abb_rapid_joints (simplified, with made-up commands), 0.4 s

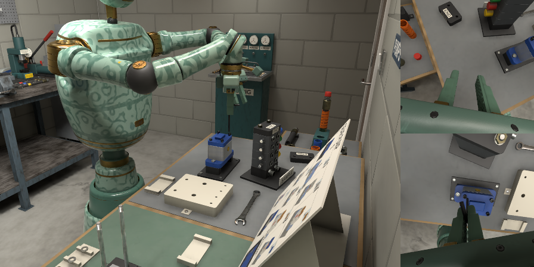R joints 88 8 -65 66 124 -138 -95, 557 -50 204, 0 0 -100, 36 -93 0, 4. L joints 106 55 -106 119 -127 60 24, 516 174 176, 48 -32 -82, -54 -84 0, 30. Torso joints 350. Base. Camera 908 -1000 506, -41 84 -35, 90 43 0
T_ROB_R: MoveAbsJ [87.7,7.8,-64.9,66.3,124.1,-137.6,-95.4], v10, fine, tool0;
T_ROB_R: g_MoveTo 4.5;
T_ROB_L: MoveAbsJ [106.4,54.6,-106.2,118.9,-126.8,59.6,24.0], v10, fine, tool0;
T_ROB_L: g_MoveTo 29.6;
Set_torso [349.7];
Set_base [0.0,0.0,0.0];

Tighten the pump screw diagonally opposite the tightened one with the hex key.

T_ROB_R: MoveAbsJ [84.4,6.3,-59.2,66.8,123.5,-144.6,-136.9], v60, fine, tool0;
T_ROB_R: g_MoveTo 0.0;
T_ROB_L: MoveAbsJ [106.2,54.5,-106.3,118.8,-126.8,59.4,24.1], v10, fine, tool0;
Set_base [-0.1,-0.1,0.0];
